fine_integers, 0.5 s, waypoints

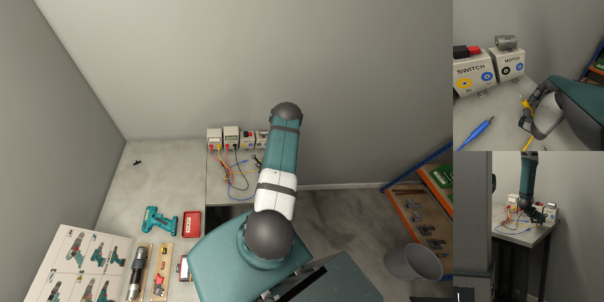R 460 -325 18, 55 14 -82, 13 -99 -8, 1, tips 18 34 106, 19 57 108, 7 45 63. Base. Camera 6 138 950, 53 -28 -80, -47 -88 0
45959,-32477,1796,-28918,-1540,-8841,112,1773,3447,10595,1851,5667,10756,664,4450,6318,0,0,0

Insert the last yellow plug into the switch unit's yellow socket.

46296,-32624,-374,-29603,-3075,-9205,0,1828,3772,10479,1949,5373,10567,661,4453,6310,22,0,-1
